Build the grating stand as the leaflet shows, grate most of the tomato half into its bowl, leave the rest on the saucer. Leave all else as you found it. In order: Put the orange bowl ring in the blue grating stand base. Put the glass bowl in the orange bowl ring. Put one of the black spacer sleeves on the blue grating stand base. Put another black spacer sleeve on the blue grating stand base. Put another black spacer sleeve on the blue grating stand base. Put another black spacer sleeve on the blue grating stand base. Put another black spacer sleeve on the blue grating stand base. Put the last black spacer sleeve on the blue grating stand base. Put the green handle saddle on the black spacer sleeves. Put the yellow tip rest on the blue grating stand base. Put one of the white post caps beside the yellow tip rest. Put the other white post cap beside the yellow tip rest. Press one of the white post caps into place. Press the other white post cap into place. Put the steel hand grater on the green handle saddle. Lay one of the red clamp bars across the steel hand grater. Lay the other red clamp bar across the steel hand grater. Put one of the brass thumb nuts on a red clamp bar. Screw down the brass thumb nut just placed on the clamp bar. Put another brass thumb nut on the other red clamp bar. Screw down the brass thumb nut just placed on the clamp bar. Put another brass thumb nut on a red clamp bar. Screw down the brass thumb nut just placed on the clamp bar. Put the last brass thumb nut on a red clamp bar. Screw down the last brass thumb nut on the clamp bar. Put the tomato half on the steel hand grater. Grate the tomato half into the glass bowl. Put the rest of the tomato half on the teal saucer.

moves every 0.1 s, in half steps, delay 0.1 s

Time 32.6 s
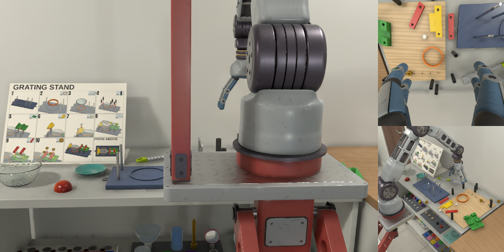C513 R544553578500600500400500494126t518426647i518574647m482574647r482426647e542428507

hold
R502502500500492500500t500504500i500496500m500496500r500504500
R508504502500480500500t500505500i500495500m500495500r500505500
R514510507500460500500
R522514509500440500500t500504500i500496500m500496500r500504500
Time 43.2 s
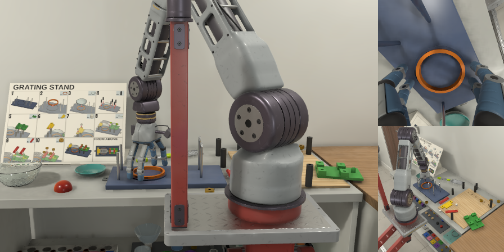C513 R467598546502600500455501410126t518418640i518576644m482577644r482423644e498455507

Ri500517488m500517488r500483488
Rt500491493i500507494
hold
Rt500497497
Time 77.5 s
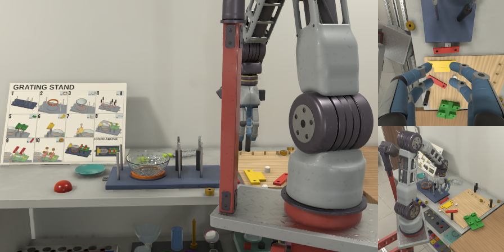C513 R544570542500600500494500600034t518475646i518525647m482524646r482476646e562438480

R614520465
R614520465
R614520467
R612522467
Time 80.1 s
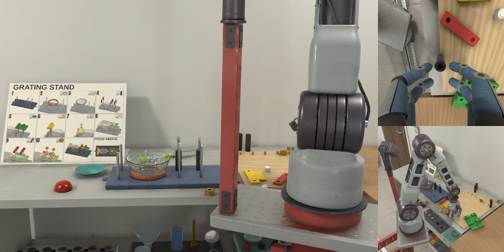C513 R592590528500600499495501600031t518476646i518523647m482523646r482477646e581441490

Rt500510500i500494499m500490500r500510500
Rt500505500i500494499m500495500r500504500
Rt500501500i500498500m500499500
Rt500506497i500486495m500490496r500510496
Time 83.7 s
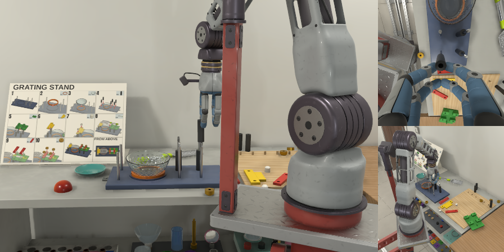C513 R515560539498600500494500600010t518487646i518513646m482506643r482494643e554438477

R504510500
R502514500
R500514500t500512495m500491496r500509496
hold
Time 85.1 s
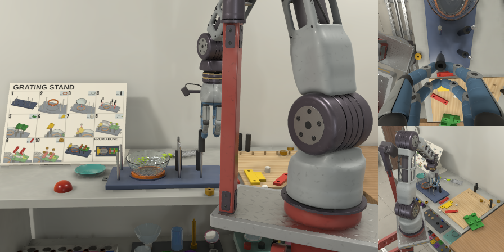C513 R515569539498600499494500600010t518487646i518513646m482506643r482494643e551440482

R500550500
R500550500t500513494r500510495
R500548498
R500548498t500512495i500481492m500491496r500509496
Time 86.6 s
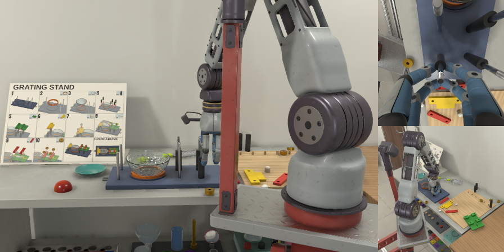C513 R515588539497600500494500600011t519486646i518513646m482506643r482494643e543447495

Rt500499500i500501500m500501500r500499500
R500502500m500501500
Rt500497500i500503500m500503500r500497500
Rt500493500i500508500m500509501r500491501
Rt500492500i500509500m500512502r500487502
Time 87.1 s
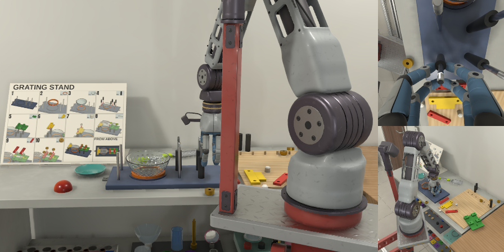C513 R515589539497600499494500600016t519483646i518516646m482509644r482491644e543447496

Rt500495500i500506500m500511502r500488502
Rt500500501i500501500m500506502r500494502
R500486500t500498500i500502500m500506501r500494501
R500464500i500502500m500505501
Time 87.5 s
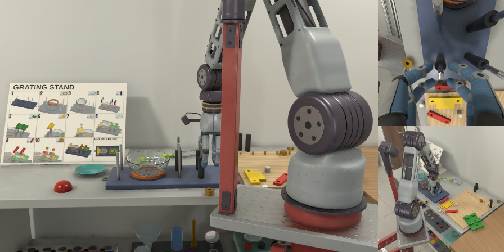C513 R515589539497600499494500600029t519477646i518523647m482520646r482480646e543447496

R504434506r500496500
R511412519500502500500
R526414543500504500500i500501500
R541436570500508498500
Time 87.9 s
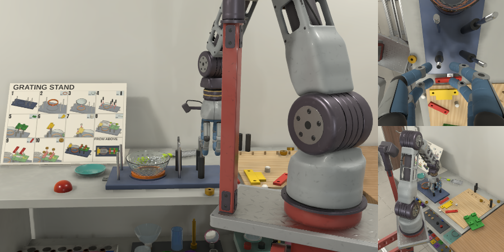C513 R516577541497600500495500600033t519475646i518524647m482524647r482476646e548443488

R552468591500510498500
R557490599500510498500
R559508603500508498500
R559514603500510498500
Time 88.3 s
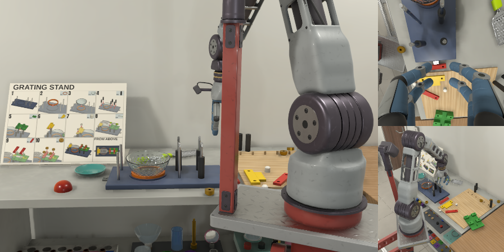C513 R525568557498600500501500600034t519475646i518525647m482525647r482475646e553443492

R559518601500510498500
R559520601500510498500
R557522601500510498500
R557522601502510498500
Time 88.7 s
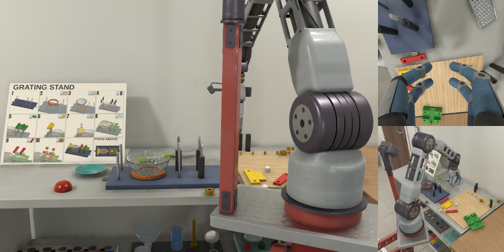C513 R538572578499600499507501600034t519475646i518525647m482525647r482475646e556450507

R559520599502510498500
R559520601502510498500
R559520601500510500500
R557520599500508500500
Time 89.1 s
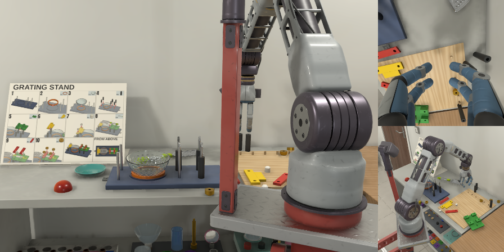C513 R551576601500600499516501599034t519475646i518525647m482525647r482475646e562463525

R548520582502508498500
R531522558502506498500
R517518531
R509512514
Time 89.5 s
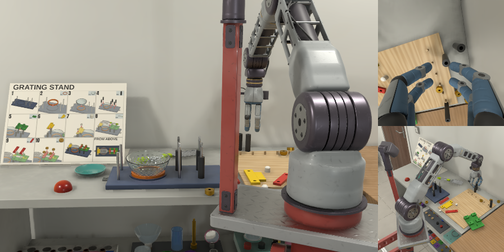C513 R559580615500600499520501598034t519475646i518525647m482525647r482475646e564471533

hold
hold
hold
R498502500
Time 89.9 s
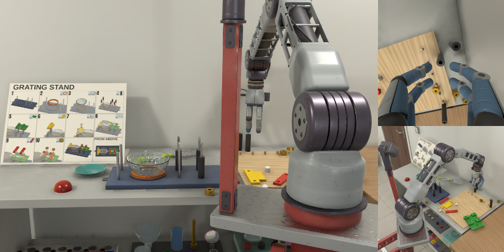C513 R560581617500600499520501598034t519475646i518525647m482525647r482475646e565473534

R498512500
R498522500
R500530500
R500530500
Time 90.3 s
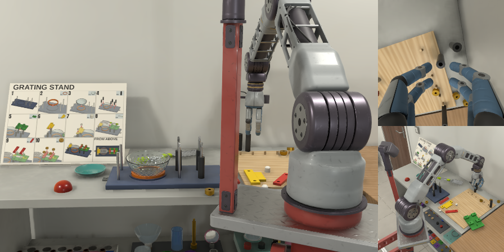C513 R560584617500600499520501598034t519475646i518525647m482525647r482475646e565474535

R500528498
R500524500
R500514500
R500506500
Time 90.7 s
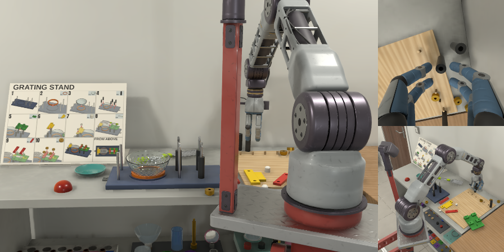C513 R560590617500600499520501598034t519475646i518525647m482525647r482475646e565477537

hold
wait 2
Rt500503500i500497500m500497500r500503500
Rt500506500i500493500m500493500r500506500
Rt500509500i500490500m500490500r500509500
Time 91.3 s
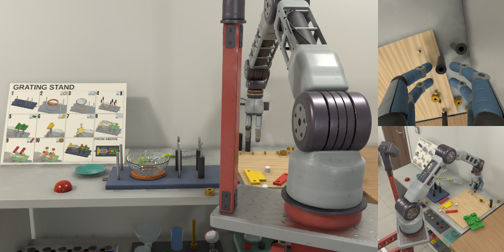C513 R560590616500600499520501598031t519477646i518524647m482524647r482476646e565477537

Rm500493500
Rt500506498i500490497m500490497r500510497
Rt500500501i500499500m500499500r500500501
Rt500499500m500498500r500501501
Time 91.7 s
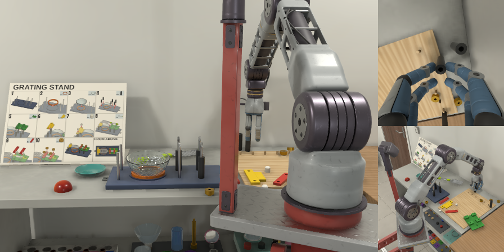C513 R560590616500600499520500598016t519484646i518515646m482513646r482486645e565477537

Rt500503499i500495498m500497499r500502499
Rt500514494i500480491m500482492r500519492
Rt500523489i500467482m500470483r500531483
R500488500t500525487i500465479m500470481r500530482
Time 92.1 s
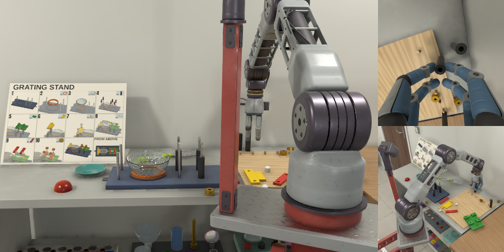C513 R560590616500600499520500598013t519485646i518514646m482506643r482493643e565477537

R500468500t500526487i500465480m500474484
R500438500
R500412502
R492394494i500464479
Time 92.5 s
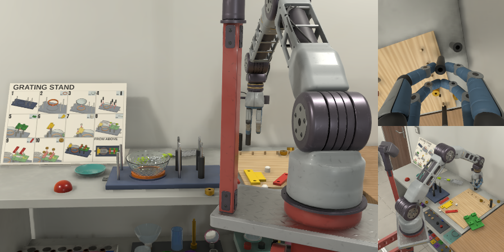C513 R560582616500600500520500598012t519486646i518514646m482504642r482494642e565474535

R483394479498498500500
R466406458498496500500
R449430438500494500500
R436454421500492500500
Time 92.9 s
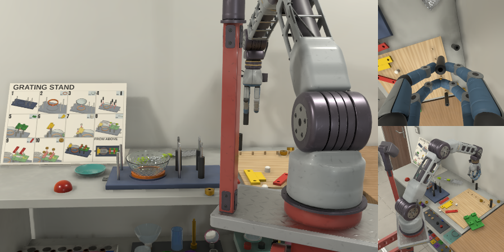C513 R556562611500600499519501598012t519486646i518514646m482504642r482494642e564464526

R430474415500492500500
R428488413498492500500
R428494411498492500500
R428498411498492500500
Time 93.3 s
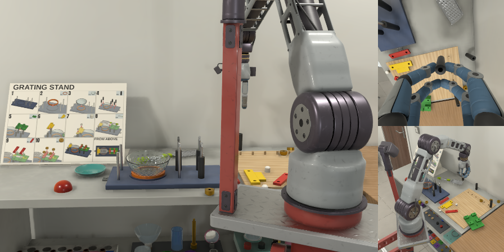C513 R541557594501600500513500599012t519486646i518514646m482504642r482494642e558453512

R428500411500492500500
R428500413500492502500
R428500411500490502500
R428500411498490500500
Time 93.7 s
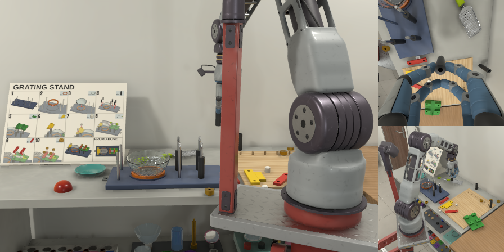C513 R527557576500600500507500600012t519486646i518514646m482504642r482494642e554447500

R426500410498492500500
R426500412498492502500
R428498411500492502500
R428500411500492500500
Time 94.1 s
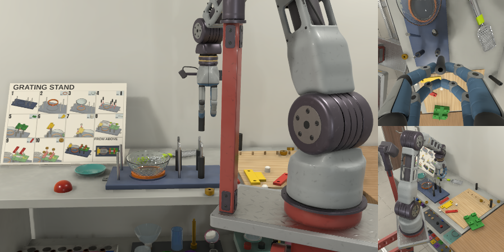C513 R510557555500600500500500600012t519486646i518514646m482504642r482494642e549442487

R428500411498492500500
R439504425498492500500
R458508448500494502500
R475512471
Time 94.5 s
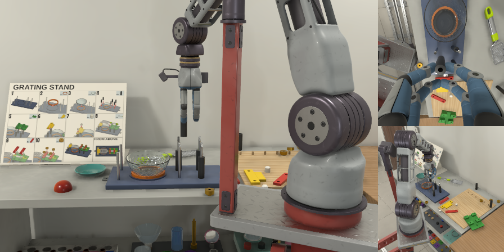C513 R498557540501600500495500600012t519486646i518514646m482504642r482494642e546440481

R489510487
R494504496
hold
hold
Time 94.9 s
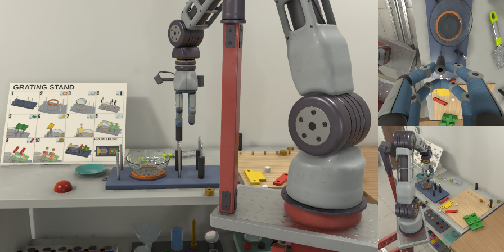C513 R496559539500600500495500600012t519486646i518514646m482504642r482494642e546441480

hold
R502504500498500500500
R502508500
R502512500
R500512500
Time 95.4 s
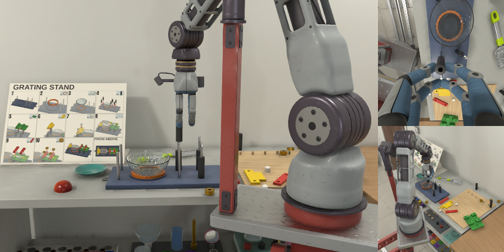C513 R497560539500600499495501600012t519486646i518514646m482504642r482494642e545441481

R500512500
R500512500
hold
hold
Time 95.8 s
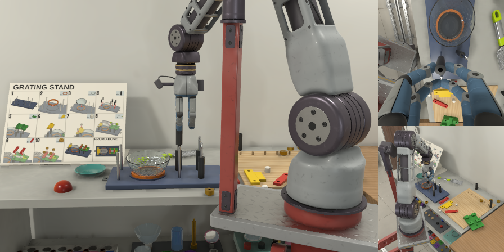C513 R497562539500600499495501600012t519486646i518514646m482504642r482494642e544441482

hold
R500516500
R500532500
R500544500
R500546500
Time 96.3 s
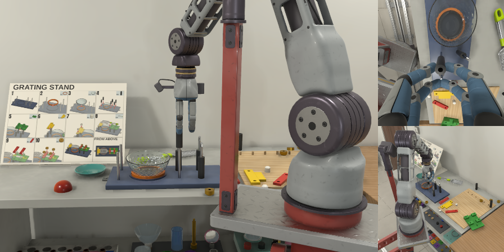C513 R497565539500600499495501600012t519486646i518514646m482504642r482494642e543442484

R500548500
R500550500
R500548498
R500550500
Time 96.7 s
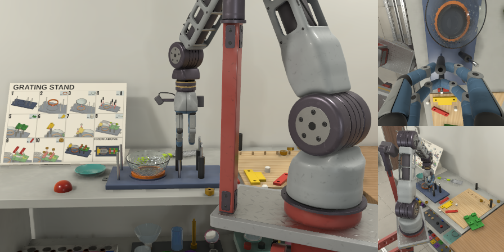C513 R497575539500600499495501600012t519486646i518514646m482504642r482494642e539445488

R500548500
R502548500
R502538498
R500528500
